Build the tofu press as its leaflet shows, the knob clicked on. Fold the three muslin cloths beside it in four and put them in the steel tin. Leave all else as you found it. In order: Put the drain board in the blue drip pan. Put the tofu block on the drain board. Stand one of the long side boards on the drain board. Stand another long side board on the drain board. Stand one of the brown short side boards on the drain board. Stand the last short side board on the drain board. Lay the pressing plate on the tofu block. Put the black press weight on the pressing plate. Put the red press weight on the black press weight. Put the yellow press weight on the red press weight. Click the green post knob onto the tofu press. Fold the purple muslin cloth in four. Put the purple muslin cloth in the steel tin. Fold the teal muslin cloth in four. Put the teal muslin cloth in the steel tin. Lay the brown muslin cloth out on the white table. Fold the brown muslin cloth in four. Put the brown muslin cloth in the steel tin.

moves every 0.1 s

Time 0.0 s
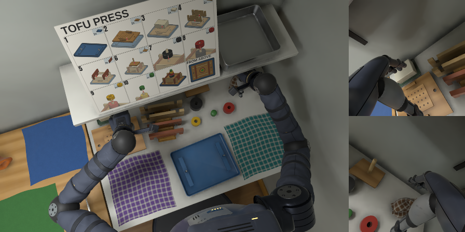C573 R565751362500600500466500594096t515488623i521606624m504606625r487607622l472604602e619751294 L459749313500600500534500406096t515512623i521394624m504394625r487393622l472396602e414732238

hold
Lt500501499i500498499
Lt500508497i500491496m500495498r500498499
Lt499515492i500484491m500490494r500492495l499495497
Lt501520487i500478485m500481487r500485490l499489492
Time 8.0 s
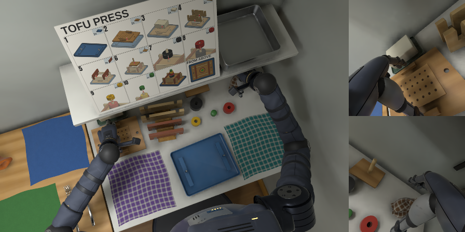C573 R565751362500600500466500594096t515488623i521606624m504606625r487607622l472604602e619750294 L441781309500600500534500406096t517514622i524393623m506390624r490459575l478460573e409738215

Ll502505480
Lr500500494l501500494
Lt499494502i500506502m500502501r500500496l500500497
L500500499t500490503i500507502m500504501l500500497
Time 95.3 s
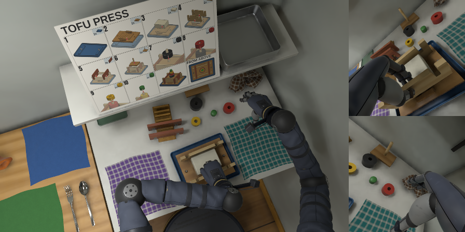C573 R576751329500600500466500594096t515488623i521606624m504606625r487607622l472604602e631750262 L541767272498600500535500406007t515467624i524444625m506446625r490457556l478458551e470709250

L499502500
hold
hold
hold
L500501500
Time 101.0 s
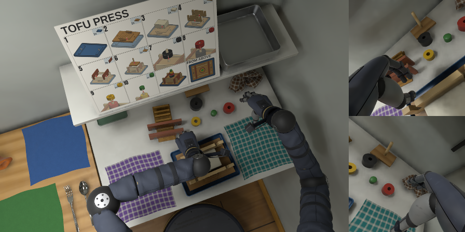C573 R576751329500600500466500594096t515488623i521606624m504606625r487607622l472604602e631750262 L518765298499600500529500404026t515473624i524433625m506433625r490460566l478461559e451703243

L471503528501503500500
L471503527501502500500
L473503526500502499500
L474503525500503499500e494500496
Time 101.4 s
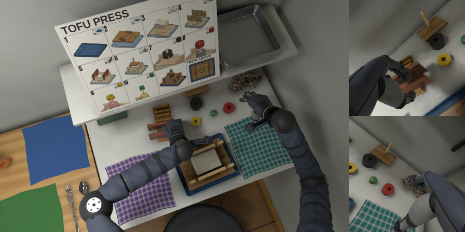C573 R576751329500600500466500594096t515488623i521606624m504606625r487607622l472604602e631750262 L504767312499600499525499403026t515473624i524433625m506433625r490460566l478461559e447704240

L477503523e496500497
L479503520501502500500e497500498
L482503517501502500500
L485502515
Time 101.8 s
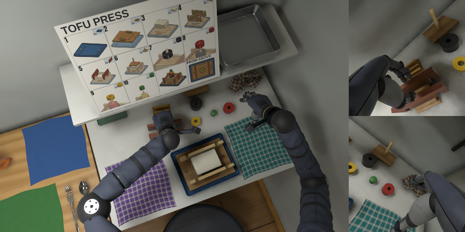C573 R576751329500600500466500594096t515488623i521606624m504606625r487607622l472604602e631750262 L495768321500600500521500402026t515473624i524433625m506433625r490460566l478461559e445704239

L490504510500501500500
L494507506
L497510503
L499512501
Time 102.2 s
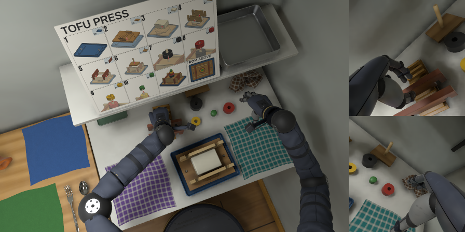C573 R576751329500600500466500594096t515488623i521606624m504606625r487607622l472604602e631750262 L492771324500600499520500402026t515473624i524433625m506433625r490460566l478461559e446706239

L499513501
L500513500
L500510500
L500506500
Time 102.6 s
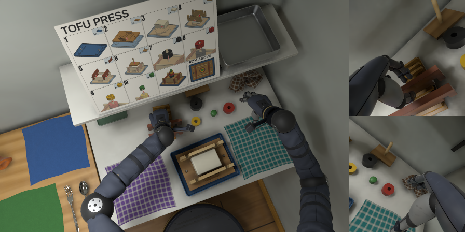C573 R576751329500600500466500594096t515488623i521606624m504606625r487607622l472604602e631750262 L492776324500600500520500402026t515473624i524433625m506433625r490460566l478461559e447709239

L500503500
hold
hold
hold
Lt500496500i500505500m500505500
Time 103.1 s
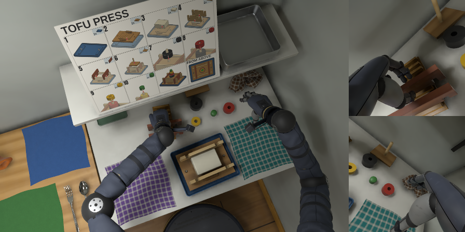C573 R576751329500600500466500594096t515488623i521606624m504606625r487607622l472604602e631750262 L492777324500600500521500402026t515473624i524433625m506433625r490460566l478461559e447709239

hold
Lt500496500i500505500m500505500
Lt500496500i500506500m500505500
Li500505500m500505500
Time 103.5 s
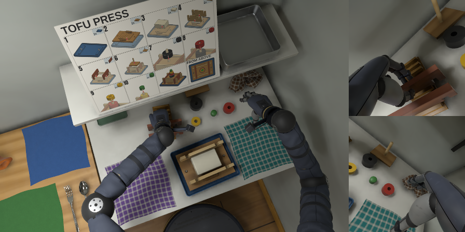C573 R576751329500600500466500594096t515488623i521606624m504606625r487607622l472604602e631750262 L492777324500600500521500402013t515468624i524440626m506440626r490460566l478461559e447709239

Lt500497500i500506500m500505500
Lt500496500i500506500m500506500
Lt500501500i500506500m500503500
Lt500496499i499502499m500502499
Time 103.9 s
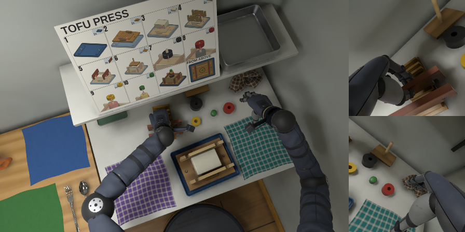C573 R576751329500600500466500594096t515488623i521606624m504606625r487607622l472604602e631750262 L492777324500600500521500402010t515469625i525445626m506444626r490460566l478461559e447709239

Lt501490497i498503498m500503498r500500498l501500498
Lt502484495i498504497m500504497r500500497
Ll501500497
Li499507498m499506497r500500497
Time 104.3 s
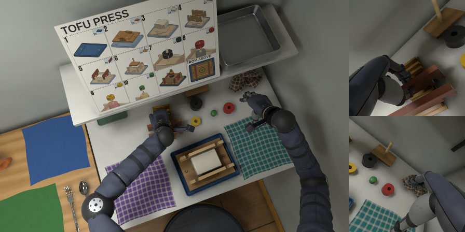C573 R576751329500600500466500594096t515488623i521606624m504606625r487607622l472604602e631750262 L492777324500600500521500402008t515466624i524443625m507443625r490460563l479461557e447709239

Lm499507497r500500497l501500498
Ll500500498
Lt501488496r500500497l500500498
hold
Lr500499497l500499498
hold
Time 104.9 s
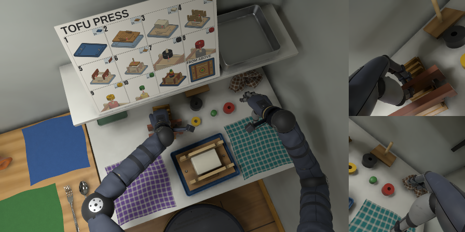C573 R576751329500600500466500594096t515488623i521606624m504606625r487607622l472604602e631750262 L492777324500600500521500402007t515466624i524444626m506444625r490460559l479461554e447709239

L500498500
L500495500r500499499l500499498
L500491500
L500489499e498492500
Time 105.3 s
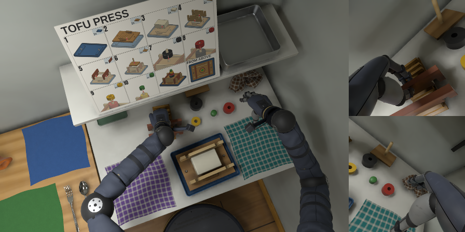C573 R576751330500600500466500594096t515488623i521606624m504606625r487607622l472604602e631750262 L492775324500600500521500402007t515466624i524444626m506444625r490459557l478459551e447708239

L500487499r499499499l500499499e497491499
L500486500e498491500
L500485500e499491501
L500483499
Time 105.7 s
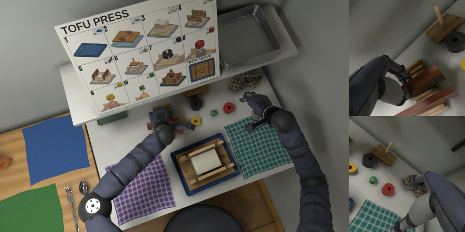C573 R576751329500600500466500594096t515488623i521606624m504606625r487607622l472604602e631750262 L492769324500600500521500402007t515466624i524444626m506444625r490458556l478458551e446705239

L500480499
L500479499
L501479499
L502480498500501499500
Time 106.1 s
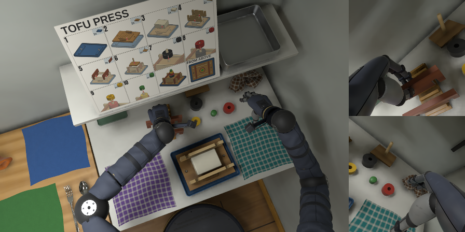C573 R576751329500600500466500594096t515488623i521606624m504606625r487607622l472604602e631750262 L492761324500600500521500402007t515466624i524444626m506444625r490458556l478458551e445701239

L505484497500504500500
L509488495500507500500
L514493492500509500500
L518495490500511500500e498494499
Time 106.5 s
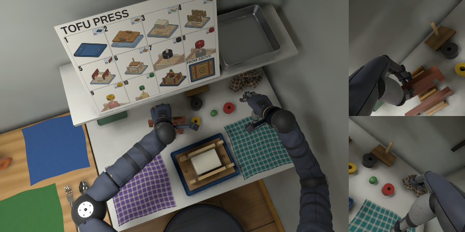C573 R576751329500600500466500594096t515488623i521606624m504606625r487607622l472604602e631750262 L496755322500600500512500401007t515466624i524444626m506444625r490458556l478458551e444698238

L520496488500513500500
L520495488500514500500
L520495488500514500500
L521496488499514499500
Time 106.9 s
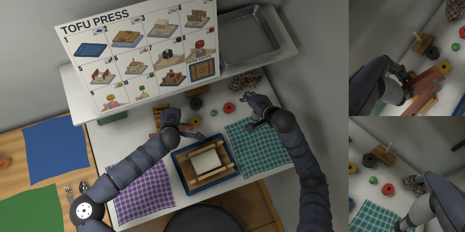C573 R576751329500600500466500594096t515488623i521606624m504606625r487607622l472604602e631751262 L503754318499600500494500400007t515466624i524444626m506444625r490458556l478458551e443697238

L521496488500514499500
L521496488500514500500
L521496488500514500500
L521496488500514500500
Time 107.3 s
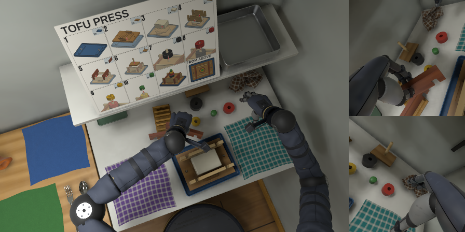C573 R576751329500600500466500594096t515488623i521606624m504606625r487607622l472604602e631751262 L514752312500600500471500404007t515466624i524444626m506444625r490458556l478458551e443697238

L520497488500514500500e502496501
L521497488500514499500
L521498487499514500500
L521499487499514500500
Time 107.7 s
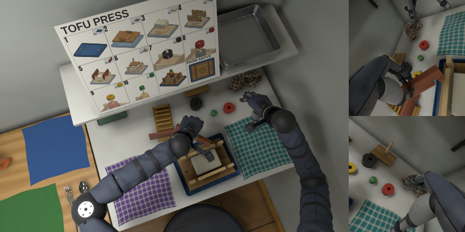C573 R576751329500600500466500594096t515488623i521606624m504606625r487607622l472604602e631750262 L523751306500600500451500413007t515466624i524444626m506444625r490458556l478458551e445696239

L521499488500514500500
L520499487500514500500
L520499487500514499500
L521500487500514499500
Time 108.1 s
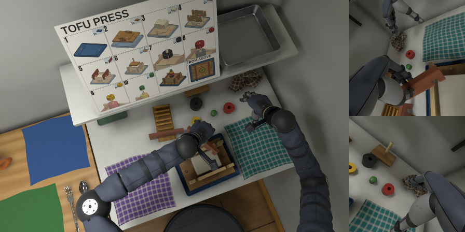C573 R576751329500600500466500594096t515488623i521606624m504606625r487607622l472604602e631750262 L532751301500600500434500425007t515466624i524444626m506444625r490458556l478458551e447697241

L521500487500514500500
L520500487500514500500
L520500487500513500500
L519500488500513500500e509501505
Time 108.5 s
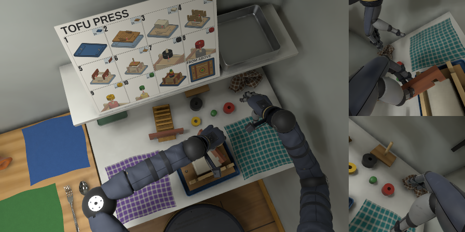C573 R576751330500600500466500594096t515488623i521606624m504606625r487607622l472604602e631750262 L541751296500600500420500440007t515466624i524444626m506444625r490458556l478458551e451698243

L518500489500512500500e511500506
L516500490500511500500e508501504
L514499491500510499500
L512499492499508499500
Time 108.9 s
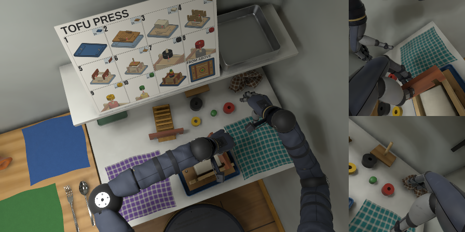C573 R576751330500600500466500594096t515488623i521606624m504606625r487607622l472604602e631750262 L548751291500600500411500455007t515466624i524444626m506444625r490458556l478458551e455699245

L509501494500506500500
L507503496500504500500
L504505497500502500500
L501505499500501500500t500488497i498508497m500506498r500499499
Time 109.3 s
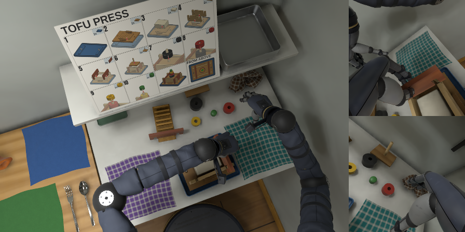C573 R576751329500600500466500594096t515488623i521606624m504606625r487607622l472604602e631750262 L551752289500600500408500460007t515466624i524444626m506444625r490458556l478458551e457700246

L500504500
hold
hold
hold
hold
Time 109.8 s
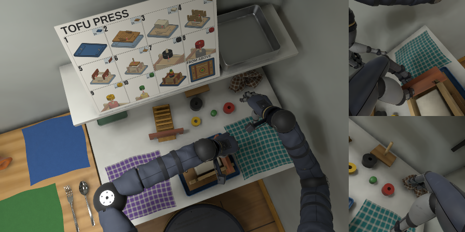C573 R576751329500600500466500594096t515488623i521606624m504606625r487607622l472604602e631750262 L551753289500600500408500461007t514466624i523444626m507443626r490457555l478458550e457701246

L501500500501499500500
L502500500501498500500t502487496i499507497m499506497
L502500500501498500500
L502500500501498500500
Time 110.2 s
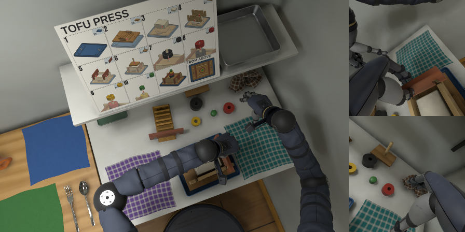C573 R576751329500600500466500594096t515488623i521606624m504606625r487607622l472604602e631750262 L552753289500600501409501459007t514466624i524444625m507443626r490457555l478458550e457701246

hold
L501501500501499500500
hold
L500501500
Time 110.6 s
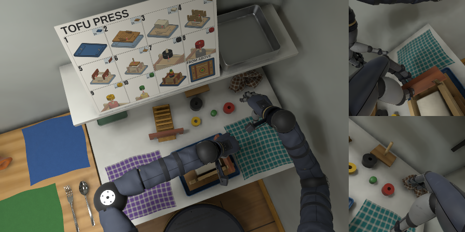C573 R576751329500600500466500594096t515488623i521606624m504606625r487607622l472604602e631750262 L552754290500600503410501457007t514466624i524444625m506444626r490457555l478458550e458701246

hold
hold
hold
L500501500
L500503500500500501500
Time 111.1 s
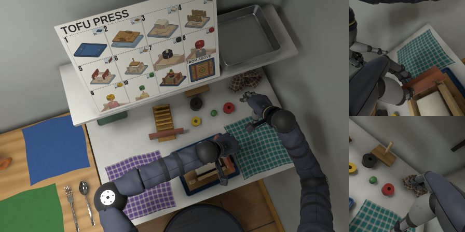C573 R576751329500600500466500594096t515488623i521606624m504606625r487607622l472604602e631750262 L552754290500600502410501457007t514466624i524444625m506444626r490457555l478458550e458701246

L501505499500500502500
L501506499
L500508500
L500509500
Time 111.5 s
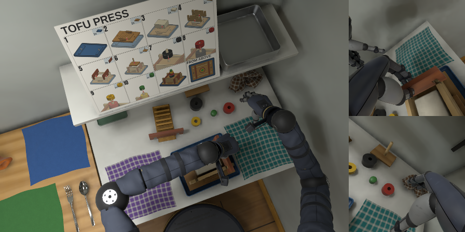C573 R576751329500600500466500594096t515488623i521606624m504606625r487607622l472604602e631750262 L552757290498600502410499457007t514466624i524444625m506444626r490457555l478458550e458702246

L500508500
L500508500
L500508500
L500507499
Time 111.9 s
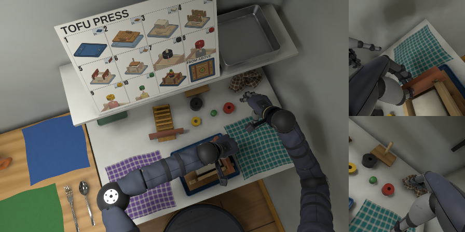C573 R576751329500600500466500594096t515488623i521606624m504606625r487607622l472604602e631750262 L552761290498600502410500457007t514466624i524444625m506443626r490457555l478458550e459704246

L500505500
L499504500
Lt503487496i499506498
hold
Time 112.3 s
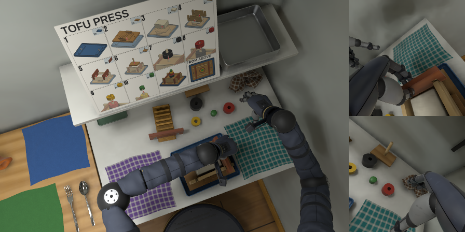C573 R576751329500600500466500594096t515488623i521606624m504606625r487607622l472604602e631750262 L552762290498600502410500457007t515466624i524444625m506444626r490457555l478458550e459705246

hold
L500501500
L500502500
L501503499
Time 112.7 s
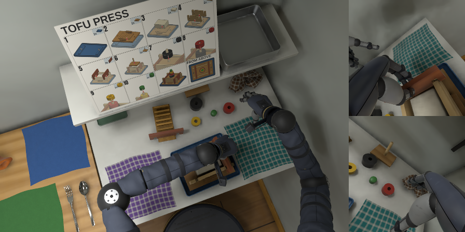C573 R576751329500600500466500594096t515488623i521606624m504606625r487607622l472604602e631750262 L552763290498600503410500457007t515466624i524444626m506444626r490457555l478458550e459706246

L500503499
L500503500
L500503500
Le501498501
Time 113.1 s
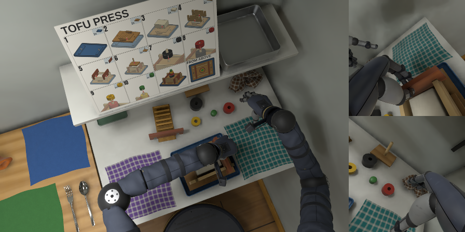C573 R576751329500600500466500594096t515488623i521606624m504606625r487607622l472604602e631750262 L552765290498600502410499457007t515466624i524444626m506443626r490457555l478458550e459706246

L500502499
L500501500
hold
hold
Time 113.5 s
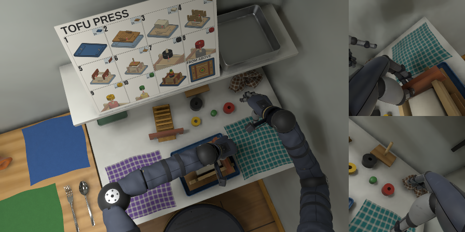C573 R576751329500600500466500594096t515488623i521606624m504606625r487607622l472604602e631750262 L552765290498600502410500457007t515466624i524444626m506443626r490457555l478458550e459706246

hold
L500502500
L500505500
L500507500
